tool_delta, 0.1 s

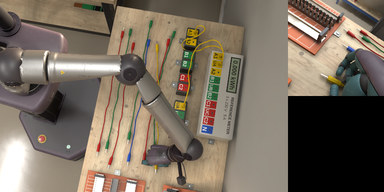R 25 1432 15, -2 98 -21, -100 0 8, 9, tips 17 30 107, 17 65 108, 6 43 74, -9 40 66, -21 39 60. Base. Camera 1435, -1 98 20, 100 2 0

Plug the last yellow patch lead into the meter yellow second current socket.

R498500506500500500501t500499500i500501500m500500500r500500499l500500500 B500500500
